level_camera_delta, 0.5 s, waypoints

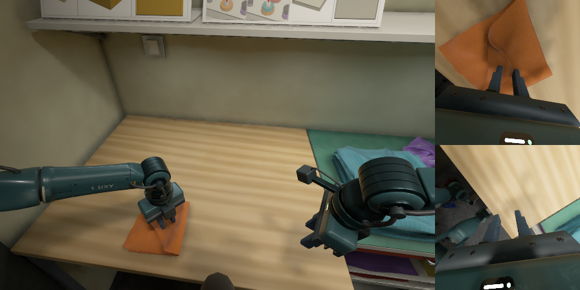R 191 423 220, -16 97 19, 50 -8 86, 32. L -148 576 337, -1 100 0, 78 1 63, 23. Base. Head 0 40. Camera 1393, 0 64 77, 100 0 0

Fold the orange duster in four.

R500500500 L502501502500500500492 B500500500 E500500
